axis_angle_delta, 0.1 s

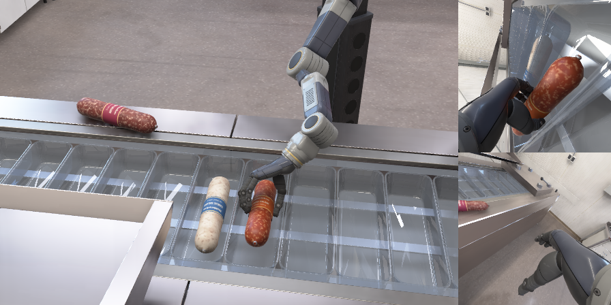R 430 -317 1147, 9 13 -99, 91 -42 3, 96, tips 15 -12 123, 21 106 124, 4 106 125, -13 107 122, -28 104 102. L 637 501 865, 44 38 -81, -70 71 -4, 52, tips 14 -14 125, 21 -80 126, 4 -82 126, -12 -78 122, -27 -76 110. Camera 1350 1362 1811, -48 -67 -57, -81 59 -1

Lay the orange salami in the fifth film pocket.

right position: -0.1 0.0 0.0; rotation: 0.31 -0.95 -0.04 0.1
left position: -0.1 0.0 -0.6; rotation: 0.55 -0.67 0.50 0.1; gripper: 3.7; thumb: 0.2 -4.4 -1.5; index: -0.1 2.5 -0.5; middle: 0.0 1.6 -0.4; ring: 0.1 0.6 -0.1; little: 0.0 -0.1 0.0
